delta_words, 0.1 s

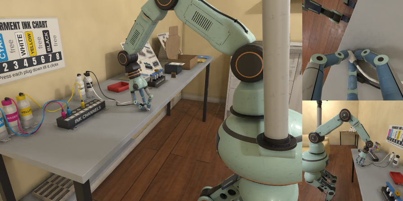R -38 411 996, 30 94 -17, -81 35 47, 13, tips 0 -18 146, 12 6 146, -11 6 146. Base. Camera 431, -1 36 93, 100 2 0

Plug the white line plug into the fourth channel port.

R up 11 close 13t500507498i488495494m512493493 B500500500
